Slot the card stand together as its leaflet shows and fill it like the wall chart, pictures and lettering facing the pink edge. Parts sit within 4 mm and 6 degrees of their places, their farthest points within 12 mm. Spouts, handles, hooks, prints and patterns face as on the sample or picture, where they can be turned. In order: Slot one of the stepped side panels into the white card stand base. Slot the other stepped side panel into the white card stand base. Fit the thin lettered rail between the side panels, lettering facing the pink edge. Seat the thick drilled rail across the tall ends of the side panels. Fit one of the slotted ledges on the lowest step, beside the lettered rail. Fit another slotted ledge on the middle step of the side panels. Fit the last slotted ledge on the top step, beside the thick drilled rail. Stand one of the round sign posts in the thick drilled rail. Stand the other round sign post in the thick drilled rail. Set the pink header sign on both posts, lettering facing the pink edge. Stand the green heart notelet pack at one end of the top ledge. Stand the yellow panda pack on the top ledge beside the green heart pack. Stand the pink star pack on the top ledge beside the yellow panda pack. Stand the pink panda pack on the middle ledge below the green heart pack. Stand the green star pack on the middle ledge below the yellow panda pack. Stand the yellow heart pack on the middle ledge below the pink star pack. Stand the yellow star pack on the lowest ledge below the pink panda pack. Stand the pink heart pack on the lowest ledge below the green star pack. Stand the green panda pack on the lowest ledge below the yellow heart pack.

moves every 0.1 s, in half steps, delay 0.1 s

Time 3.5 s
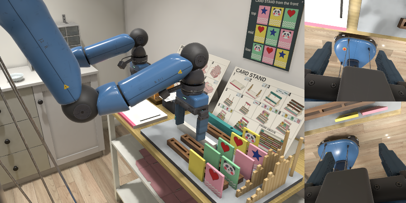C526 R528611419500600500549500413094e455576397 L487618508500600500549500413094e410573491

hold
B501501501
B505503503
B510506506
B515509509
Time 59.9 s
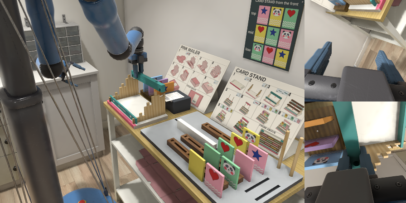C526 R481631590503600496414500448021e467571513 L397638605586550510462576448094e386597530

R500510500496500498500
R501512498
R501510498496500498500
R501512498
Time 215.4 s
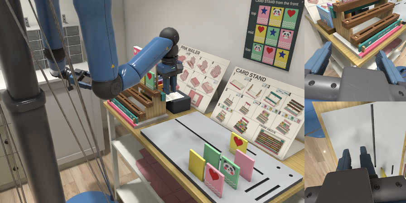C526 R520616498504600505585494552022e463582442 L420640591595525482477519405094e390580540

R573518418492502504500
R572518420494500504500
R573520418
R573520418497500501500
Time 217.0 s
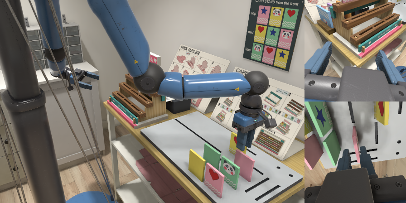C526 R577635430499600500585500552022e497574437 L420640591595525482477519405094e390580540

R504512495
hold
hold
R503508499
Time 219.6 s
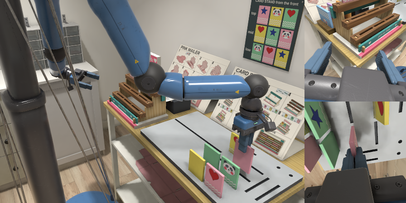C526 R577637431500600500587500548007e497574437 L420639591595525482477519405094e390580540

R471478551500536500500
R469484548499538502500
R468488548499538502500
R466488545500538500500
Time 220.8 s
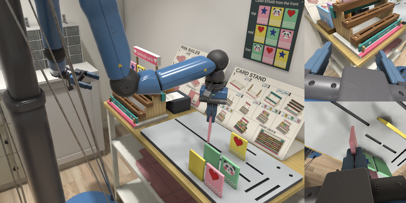C526 R554627463500600500594500467007e477580444 L420640591595525482477519405094e390580540

R460492541500538500500
R460492541502538501500
R461490541502536501500
R460492541500536500500
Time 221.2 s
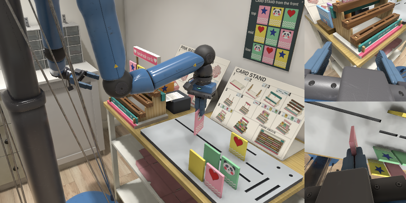C526 R546626471500600500583500444007e471581444 L420640591595525482477519405094e390580540

R460492541500538500500
R458492540501538503500
R458490540502538501500
R460490541500538500500
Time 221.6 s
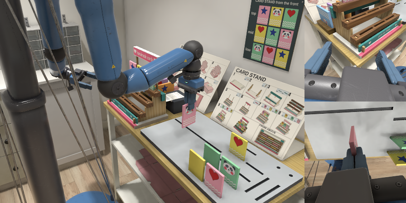C526 R537624481500600500563500422007e468581443 L420640591595525482477519405094e390580540

R460490541500538500500
R458492538502538501500
R460492539502538501500
R460492541500538500500
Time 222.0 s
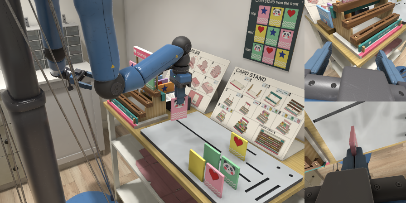C526 R527622490500600500538499407007e465581443 L420640591595525482477519405094e390580540

R460490541500538500500
R460490541502538501500
R461490541502538501500
R461492541502536501500
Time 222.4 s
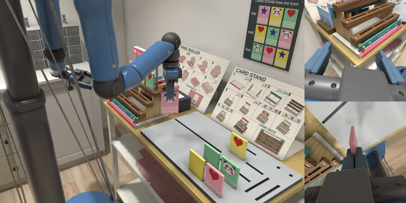C526 R517620500501600500506500400007e464581443 L420640591595525482477519405094e390580540

R461492543504536500500
R461492543504538500500
R461490543504538500500
R463490544504538501500
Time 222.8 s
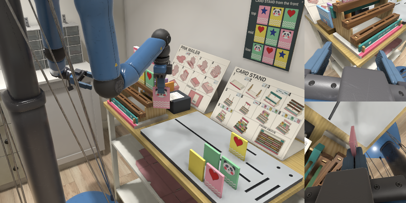C526 R508618509501600502477502403007e465581445 L420640591595525482477519405094e390580540

R464492544504538501500
R464494544502538501500
R466494545501538503500
R468494546501538503500
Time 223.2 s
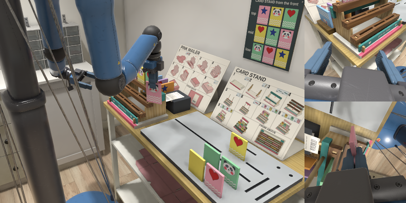C526 R500617519502600503450504414007e465581449 L420640591595525482477519405094e390580540

R468494548501538503500
R469496548501536503500
R473500550499536502500
R476504553499532502500
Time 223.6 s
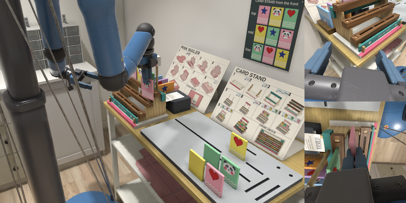C526 R493616530501600503427503432007e467580456 L420640591595525482477519405094e390580540

R478510554499526502500
R484518539497514503500
R492520523497504501500
R497512509
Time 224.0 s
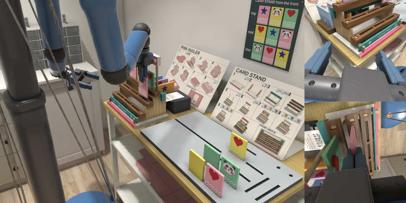C526 R488618541500600501415500447007e468578465 L420640591595525482477519405094e390580540

R499502502500500500500
hold
hold
hold
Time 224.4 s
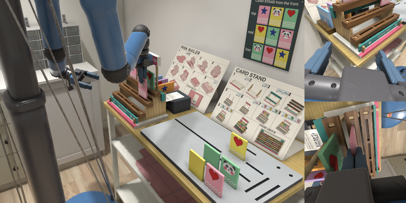C526 R488620542500600500415500447007e468577466 L420640591595525482477519405094e390580540

hold
R500502500
R500504500
R500504500
R500506500
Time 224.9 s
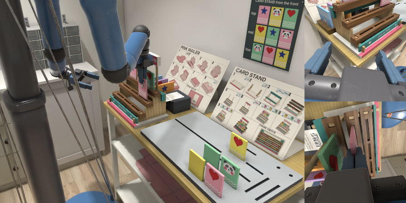C526 R488621542500600500415500447007e468577466 L420640591595525482477519405094e390580540

R500508500
R498508499
R500508500
R500510500
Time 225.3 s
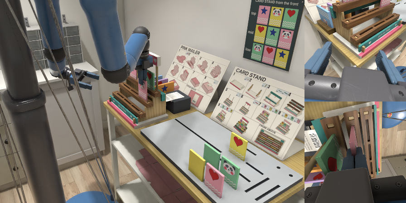C526 R488622542500600500415500447007e468577466 L420640591595525482477519405094e390580540

R501510498
R501508498
R501506498
R500508500
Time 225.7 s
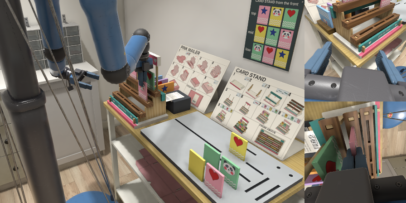C526 R488624542500600500415500447007e468578466 L420640591595525482477519405094e390580540

R500506500
hold
hold
R500502500500500500512
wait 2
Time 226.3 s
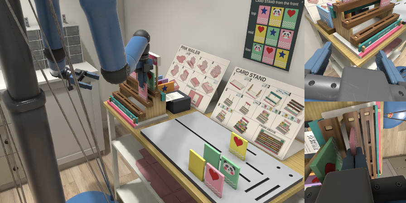C526 R488626542500600500415500447007e468578465 L420640591595525482477519405094e390580540

hold
hold
hold
R500490500
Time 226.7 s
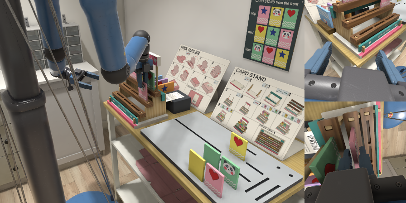C526 R488626542500600500415500447019e468578465 L420640591595525482477519405094e390580540

R499474497
R501458498503500499500
R503448499506500500500
R512450485507500498500
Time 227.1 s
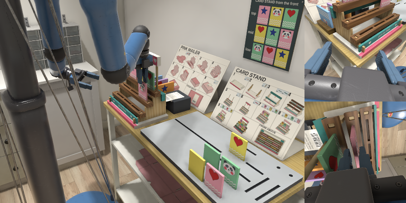C526 R488619542500600502415501447019e468578465 L420640591595525482477519405094e390580540

R525466460508500496500
R541484436505500498500
R551498419503500499500
R554506411501500498503
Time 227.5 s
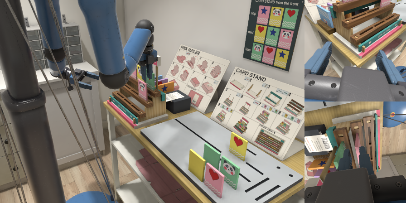C526 R493613534502600506415505447019e468579458 L420640591595525482477519405094e390580540

R555512409499500497500
R557516410494500498500
R557518410494502500500
R554520411493502502500
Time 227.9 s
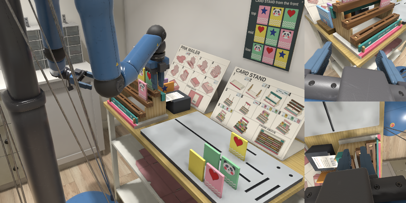C526 R507616511503600505415505447022e465581446 L420639591595525482477519405094e390580540

R555520409493500502500
R555520409493500502500
R555520409495500502500
R555520409
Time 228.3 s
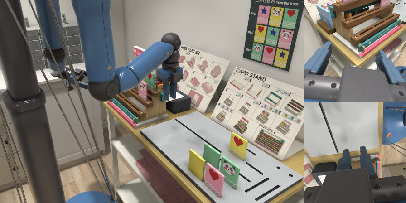C526 R519620491500600502415501448022e461582440 L420640591595525482477519405094e390580540

R557518410
R558518411496500499500
R557520410
R556520412498502499500
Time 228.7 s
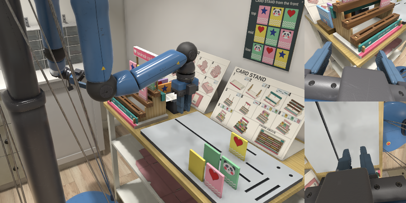C526 R532624471500600500415500448022e460582439 L420640591595525482477519405094e390580540

R558522413
R558524411
R556528412
R551532421
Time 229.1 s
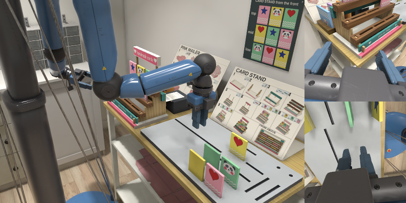C526 R544629452500600501414500448022e465582440 L420640591595525482477519405094e390580540

R544534433
R533534450
R519532473
R509522488
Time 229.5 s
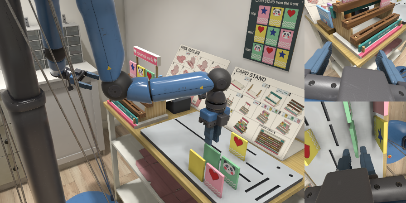C526 R551636439499600501414500448022e472581439 L420640591595525482477519405094e390580540

R503508497
hold
hold
R500510500
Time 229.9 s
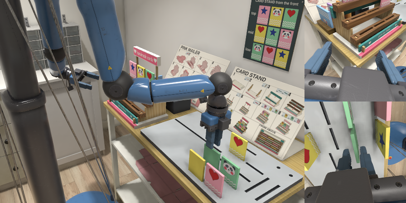C526 R553639438500600500414500448022e473581439 L420640591595525482477519405094e390580540

R501520498
R500530500
R500534500
R500528500
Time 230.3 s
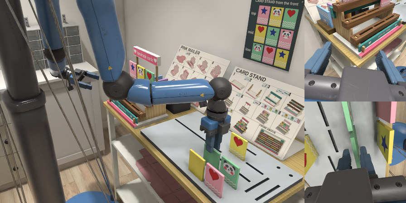C526 R553644438500600500414500448022e473581439 L420640591595525482477519405094e390580540

R500520500
R500510500
hold
hold
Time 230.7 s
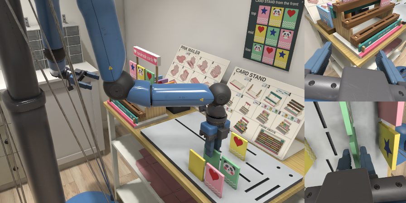C526 R553648438500600500414500448022e473581439 L420640591595525482477519405094e390580540

R500500500500500500485
hold
hold
hold
hold
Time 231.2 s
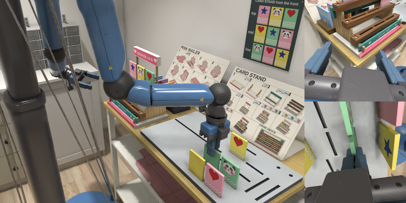C526 R553648438500600500414500448007e473581439 L420640591595525482477519405094e390580540

hold
R498492499500500500497
R498482499
R499468502
R499454504
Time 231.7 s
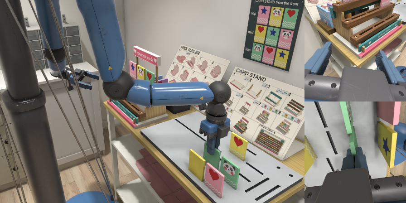C526 R552646438500600500414500448007e473581439 L420640591595525482477519405094e390580540

R488448515500494500500
R476450536500486500500
R468458548500478500500
R465470549500468500500
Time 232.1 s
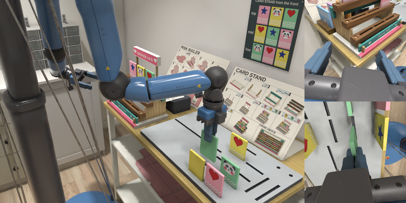C526 R549634443500600500419500442007e470581440 L420640591595525482477519405094e390580540

R466478547500464500500
R464484544499464502500
R466486545500464500500
R464488544502464501500
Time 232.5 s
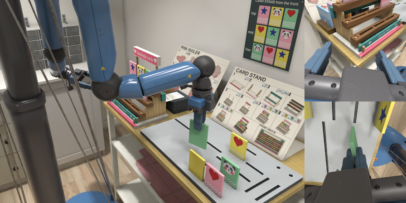C526 R541630454500600499437499422007e464582440 L420640591595525482477519405094e390580540

R463488544502464501500
R463490544500464500500
R463490544500464500500
R463492542501464503500
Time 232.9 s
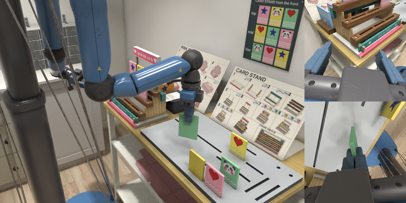C526 R533627464501600499461500408007e458582439 L420640591595525482477519405094e390580540

R463492542501464503500
R463492542500464500500
R463492544500464500500
R461492543502464501500
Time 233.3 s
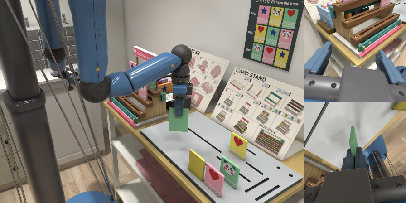C526 R525626472500600499486499401007e455581437 L420640591595525482477519405094e390580540

R461490541502464501500
R461492541500464500500
R463492544500462500500
R463492542502464501500
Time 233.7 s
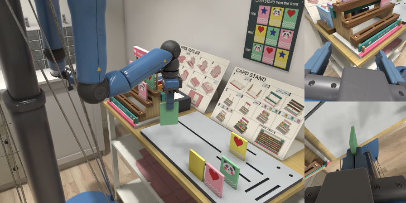C526 R517624481501600499514499401007e454581434 L420640591595525482477519405094e390580540

R463490542501464503500
R461490543499464502500
R461492543500464500500
R463492542502464501500
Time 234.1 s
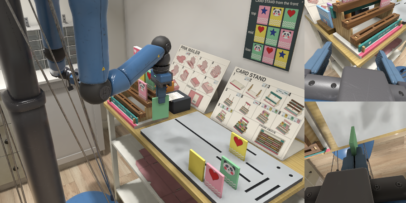C526 R507622492500600499545499410007e456581434 L420640591595525482477519405094e390580540

R463490544502464501500
R463492544502464501500
R464492544503464499500
R464492544503464499500
